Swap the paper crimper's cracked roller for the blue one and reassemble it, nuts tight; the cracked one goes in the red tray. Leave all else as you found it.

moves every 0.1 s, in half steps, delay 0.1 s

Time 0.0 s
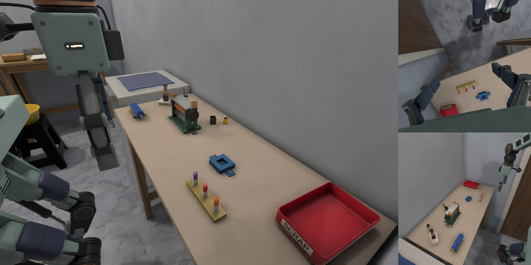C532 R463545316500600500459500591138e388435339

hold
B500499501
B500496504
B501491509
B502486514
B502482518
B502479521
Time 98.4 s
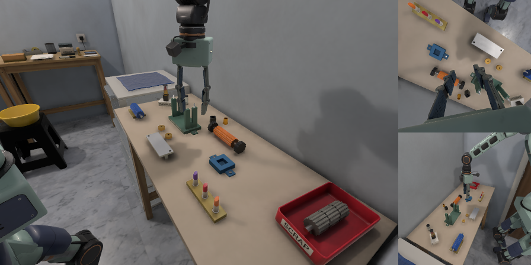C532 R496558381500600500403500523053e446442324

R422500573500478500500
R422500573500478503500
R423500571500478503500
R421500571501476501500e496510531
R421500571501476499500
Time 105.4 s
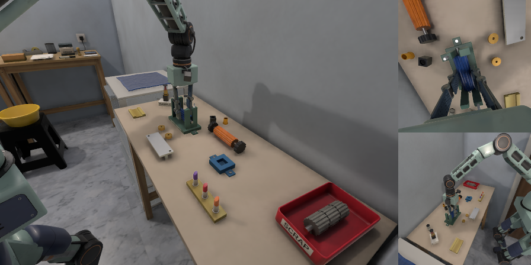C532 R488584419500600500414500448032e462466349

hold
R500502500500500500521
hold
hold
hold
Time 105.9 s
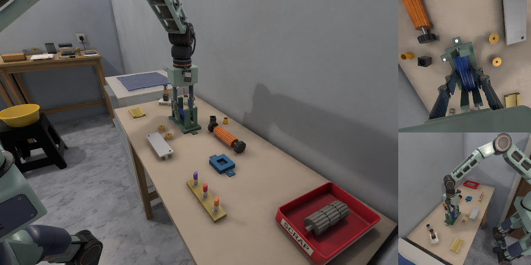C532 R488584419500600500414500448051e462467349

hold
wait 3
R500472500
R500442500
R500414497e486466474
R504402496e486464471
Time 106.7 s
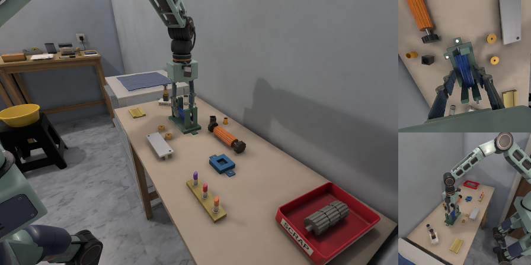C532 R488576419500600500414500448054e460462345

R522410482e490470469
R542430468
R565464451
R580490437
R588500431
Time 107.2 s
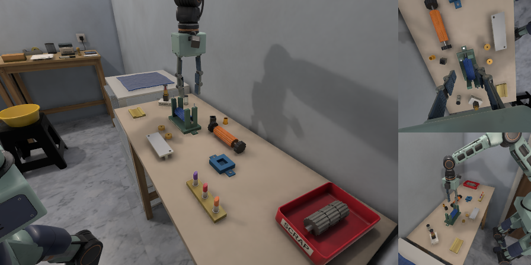C532 R499557410500600500414500448054e461457336

R588502431
R587508433
R583518437
R566546449
R543574466
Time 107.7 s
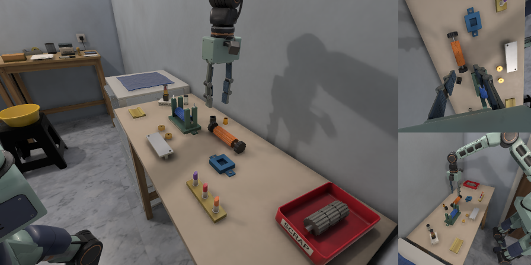C532 R522560392499600500414500448054e469462328

R520574486
R507558495
R500530500
hold
R500500500
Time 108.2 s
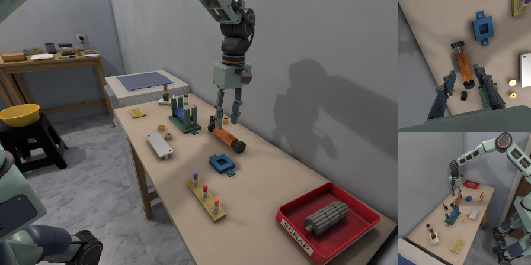C532 R526575388499600500414500448054e473467329

R500500500e502502494
hold
hold
R501518501
R501536501
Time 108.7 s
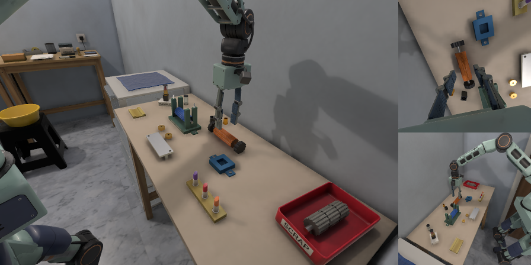C532 R526575388500600500414500448054e474468328

R501548501
R500548500
R500538500
R500526500
R500514500
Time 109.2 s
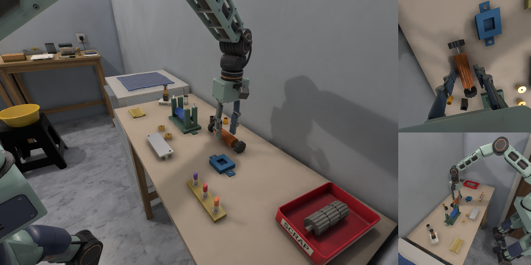C532 R526586388500600500414500448054e476472330

hold
hold
hold
R501500501500500500469
hold
R500500500
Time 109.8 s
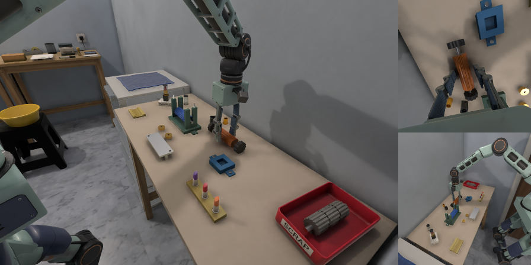C532 R526588389500600500414500448048e477473331

hold
hold
hold
hold
hold
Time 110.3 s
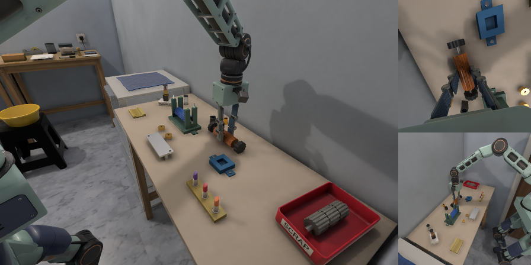C532 R526588389500600500414500448032e477473331

R500488500
R500468500
R500438500
R500410500
R495396503
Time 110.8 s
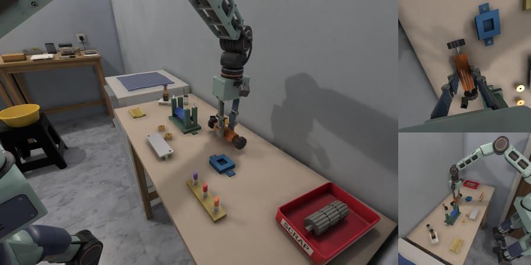C532 R526582389500600500414500448032e475470329

R488394508
R469410523
R446434543
R425464557e470476519
R417486563
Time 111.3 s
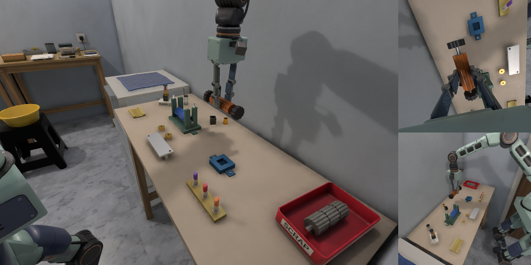C532 R517556396500600500414500449032e465458330

R416496564500500500500
R415498566
R417500563
R419504561
R438518549
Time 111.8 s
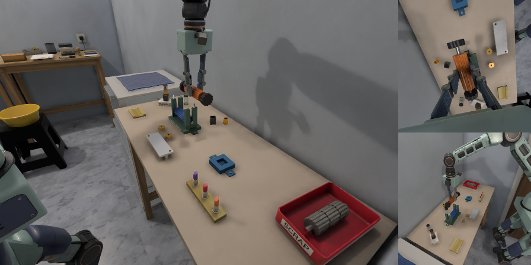C532 R497556412500600500414500449032e459456338

R466534526
R491532508
R500514500
hold
hold
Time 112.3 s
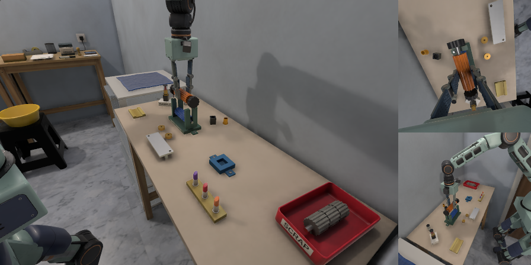C532 R488562419500600500414500449032e457458343

R500498500
R500506500
R500522500
R500532500
R500536500
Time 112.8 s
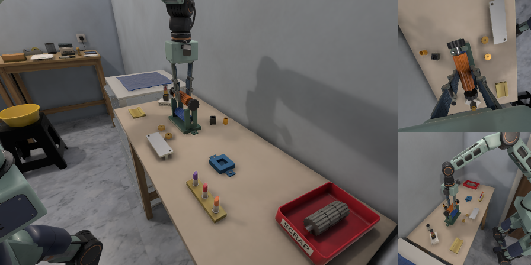C532 R488566419500600500414500449032e458459344

R501534499
R500532500
R500524500
R500518500
R500512500
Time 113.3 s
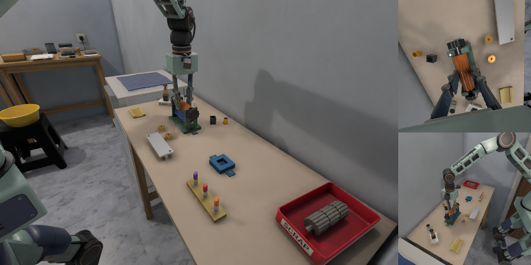C532 R488574419500600500414500449032e460462346

hold
hold
R500498500
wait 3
R500500500500500500521
hold
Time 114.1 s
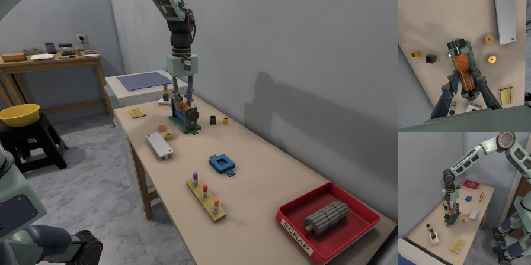C532 R488575419500600500414500449032e460463346

hold
hold
hold
hold
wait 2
R500478500500500500513
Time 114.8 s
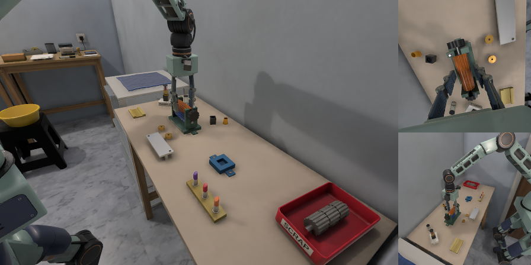C532 R488575419500600500414500449054e460463346

R499452499
R495426493
R492418482
R480440450
R467474420
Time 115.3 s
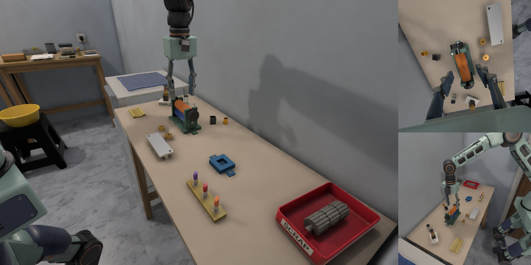C532 R487559416500600500414501449067e456456342

R461494406
R460500403
R460502403
R461506406
R462526413
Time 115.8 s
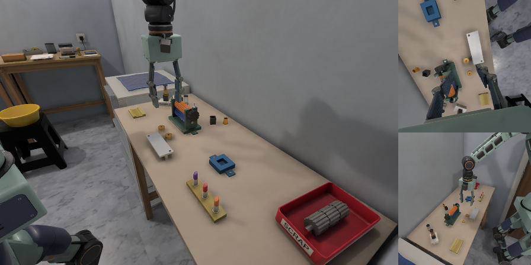C532 R476558390500600501414501449067e444441325

R469548424497500500500
R483572453
R493586481
R498576496
R499554499
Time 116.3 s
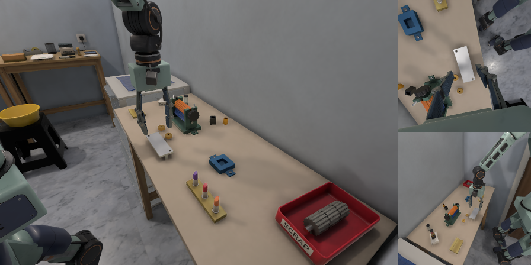C532 R470576377500600500414500449067e444441323

R500526500
R500508500
R500500500
hold
R500502500
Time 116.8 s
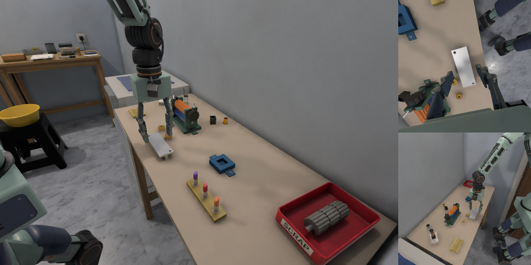C532 R470580376500600500414500449067e446442325

R500518503
R499534504
R499538504
R499530501
R499516499
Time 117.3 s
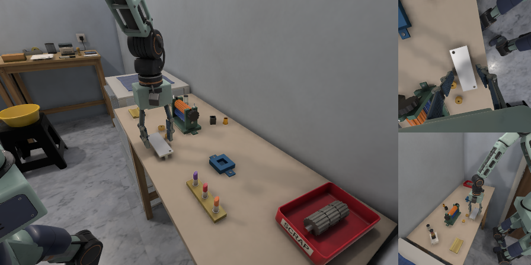C532 R469587377500600500414500449067e450446329

hold
hold
R500500500501500501469
hold
hold
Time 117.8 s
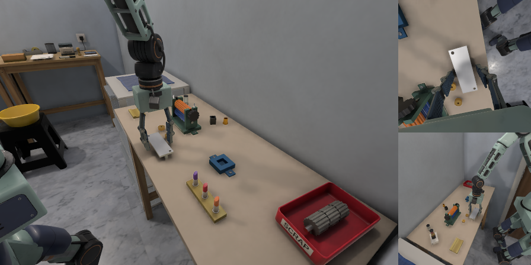C532 R469588377500600500414500449059e450446329

hold
hold
hold
hold
hold
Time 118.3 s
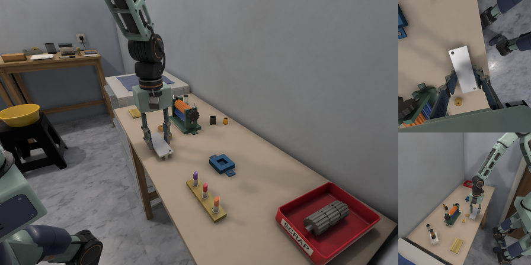C532 R469588377500600500414500449045e450446329

R500496500
R500478500
R500456500
R500430500e468470461
R501410501e456466456
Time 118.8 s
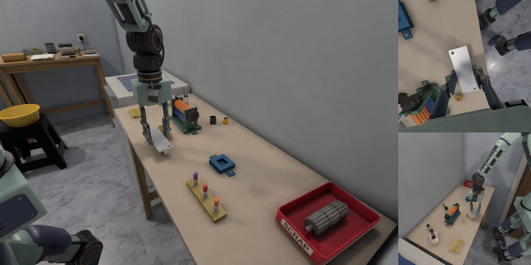C532 R469579377500600500414500449045e446442324

R503402505e450468463
R507404519e458476476
R520422547
R531448573
R538476590
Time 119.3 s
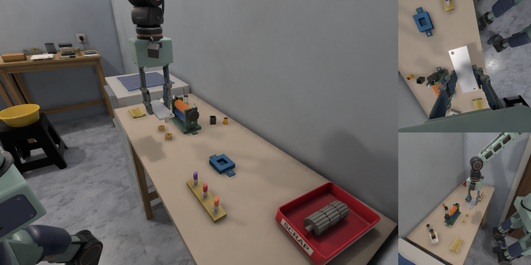C532 R473557384500600500414500449045e438437319

R541494595
R542500597
R541502598
R539508591
R534516582
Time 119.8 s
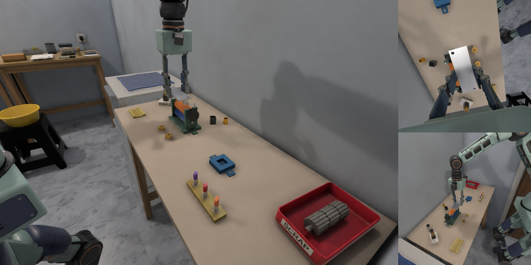C532 R484556410499600499414499449045e452449334

R523530550
R507540517
R500526500
hold
R500500500
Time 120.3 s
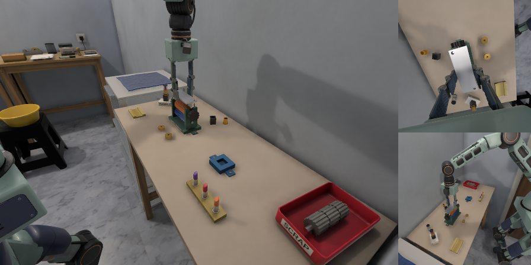C532 R488563419500600500414500448045e457458344

hold
hold
R500504500
R500508500
R500510500
R500510500
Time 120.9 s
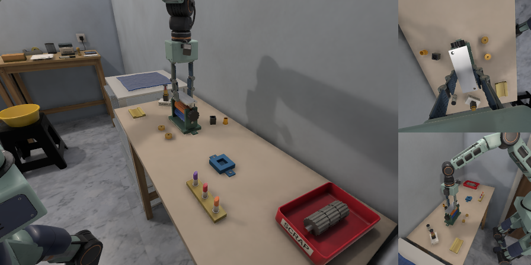C532 R488564419500600500414500449045e457458344

R500510500
R500508500
R500508500
R500510500
R499510501
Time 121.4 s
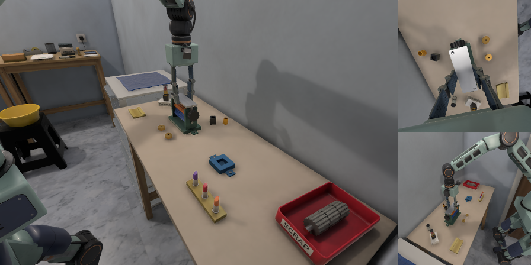C532 R488567419500600500414500449045e458459345

R499510501
R500510500
R501508499
R501506499
hold
R500500500
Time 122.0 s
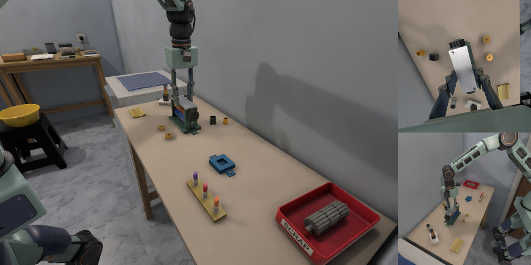C532 R488569419500600500414500449045e458460345

hold
hold
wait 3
R501500499500500500517
hold
hold
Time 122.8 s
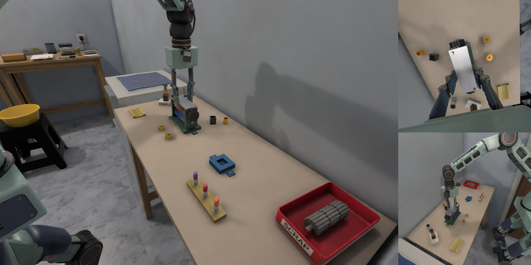C532 R488569419500600500414500448047e458460345

hold
hold
hold
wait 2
R500478500500500500485
R496456499500498500500
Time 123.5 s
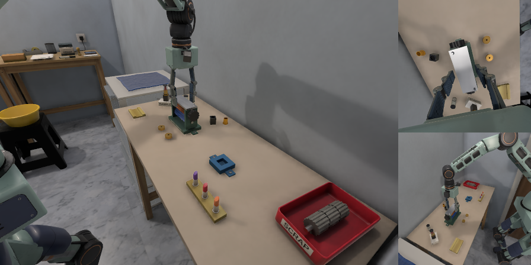C532 R488568419500600500414500448062e458460345

R477448487500486500500
R453454472500470500500
R435476458500462500500
R424502453499458499500
R431536460497458500500
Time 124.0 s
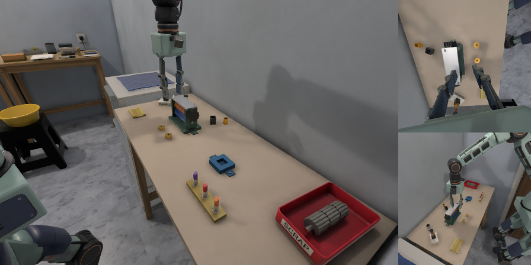C532 R474559411501600500431501427047e450448336

R447562469499458501500
R471582482499456501500
R490586494499456501500
R497574500500458500500
R500552500501462501500
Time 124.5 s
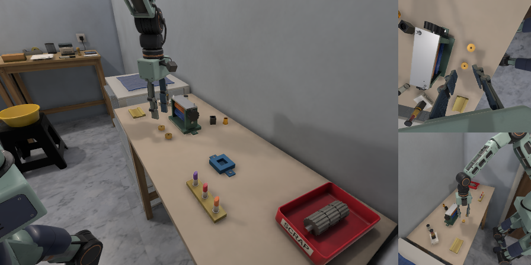C532 R467577406500600499462499407047e454452337

R500524500501476501500
hold
hold
hold
R500520500
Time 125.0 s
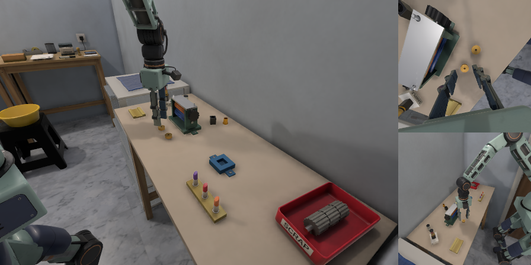C532 R467582406500600500476500403047e457456339

R499538501
R499540501
R500530500
R500514500
hold
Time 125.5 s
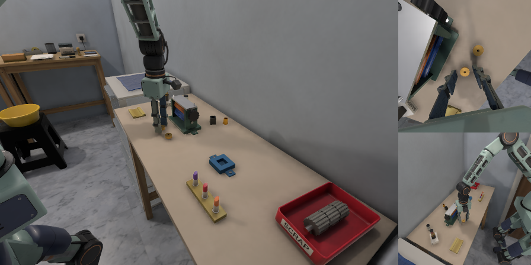C532 R467590406500600500476500403047e459459342

hold
R500500500500500500462
hold
hold
hold
hold
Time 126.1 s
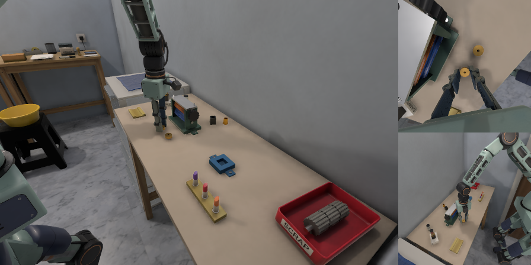C532 R467590406500600500476500403025e459459343

hold
hold
hold
R500496500500496500500
R500478500500482500500
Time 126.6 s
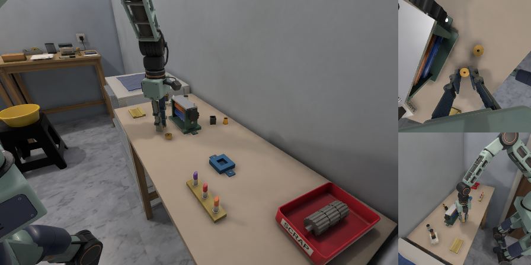C532 R467590407500600500477500403024e460459342

R500454500499466499500
R499428499499452499500e501478460
R500410500500440500500e500474452
R506402508500436500500e498478458
R511406521500436500500
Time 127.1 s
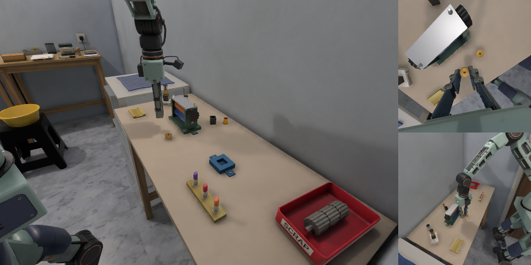C532 R467573407500600500518500402024e459455335

R521424546499436501500
R529448569499436501500
R538474587500434500500
R536494586501436499500
R528516562501436499500
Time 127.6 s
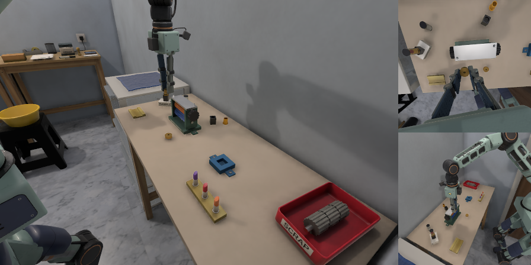C532 R475557425499600499575500434024e465464341

R516528533501440499500
R506522514501462499500
hold
hold
hold
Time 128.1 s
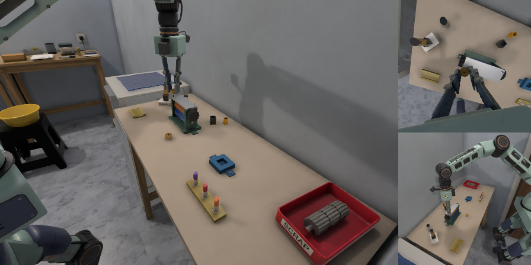C532 R477561429500600500591500459024e467470345

hold
R499504499
R499510499
R500512500
R500510500
R500508500
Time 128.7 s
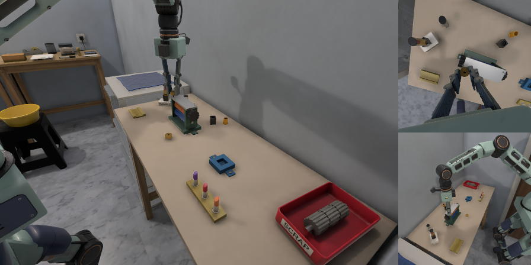C532 R477563429500600500591500458024e468470345

R500508500
R500506500
R500500500
hold
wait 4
R500500500500542500500
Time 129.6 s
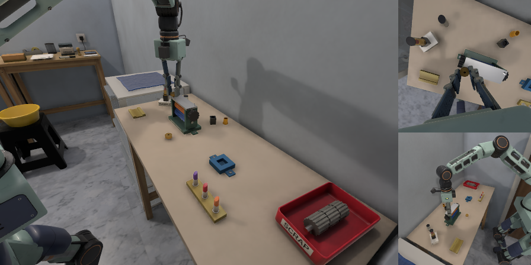C532 R477564429500600500591500458024e468470345

R499502501500586500500
R499502501500602500500
R499502501501604501500
R499502501500604500500
R500502500500602500500
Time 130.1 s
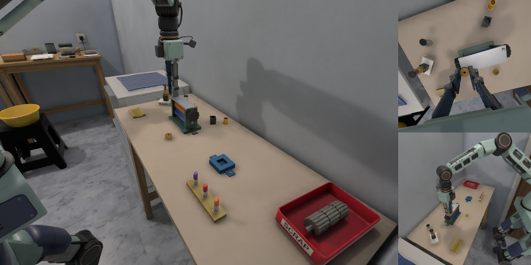C532 R477564429500600500541500409024e463466347

R500502500501604501500
R499502501501604501500e482488508
R499502501500602500500
R499502501500604500500
R497502500500604500500
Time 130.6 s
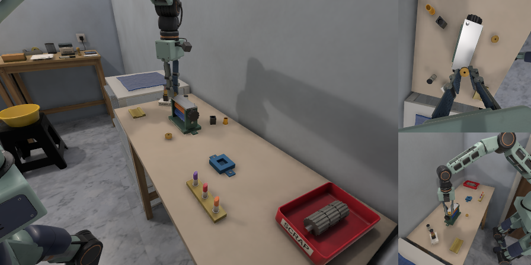C532 R477564429500600500440500420024e455461350

R497502500500604500500
R497502500500602500500
R497502500500602500500
R497502500500604500500
R497502500500604500500
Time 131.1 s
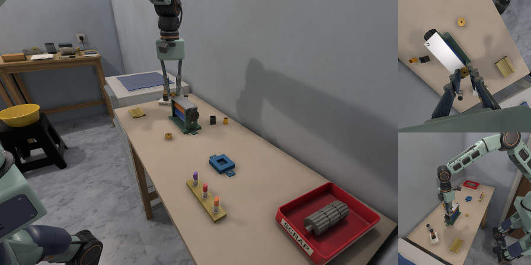C532 R477564429500600500400500496024e450459353

R497502500500604500500e482494508
R497502500500604500500
R497502500500604500500
R496502499500604500500
R496502499500604500500
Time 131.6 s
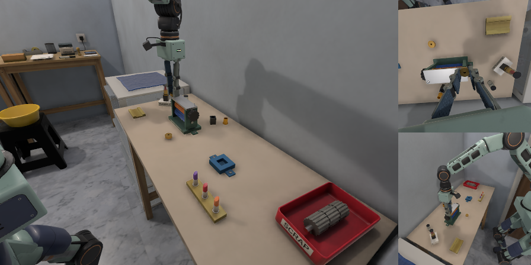C532 R477564429500600500450500586024e442457357

R494502500500602500500
R494502500500602500500
R494502500500604500500
R494502500500604500500
R494502500500602500500
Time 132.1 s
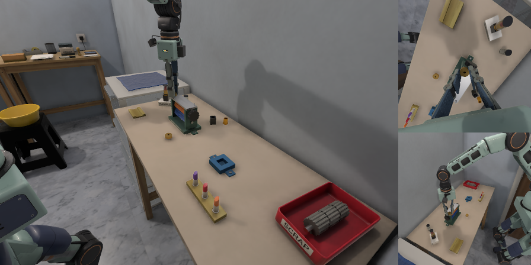C532 R478564429500600500535500594024e437457360

R494502500500604500500
R494502500500604500500
R494502500500602500500
R494502500500602500500
R494502500500604500500e482504511
